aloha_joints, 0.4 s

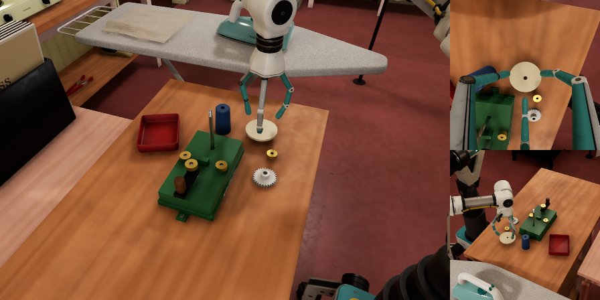R joints 114 56 -106 109 -83 85 68, 491 -211 66, 0 0 -100, -96 28 0, 78, tips 0 -45 199, 40 23 199, -40 23 199. Torso joints 244. Camera 286 424 598, 32 -64 -70, -90 -44 -1
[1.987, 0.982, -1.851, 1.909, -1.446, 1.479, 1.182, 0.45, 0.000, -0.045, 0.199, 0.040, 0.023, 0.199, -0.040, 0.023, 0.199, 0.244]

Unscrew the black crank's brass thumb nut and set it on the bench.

[2.098, 0.871, -1.808, 1.837, -1.315, 1.571, 1.538, 0.26, 0.000, -0.027, 0.199, 0.024, 0.013, 0.199, -0.024, 0.013, 0.200, 0.247]
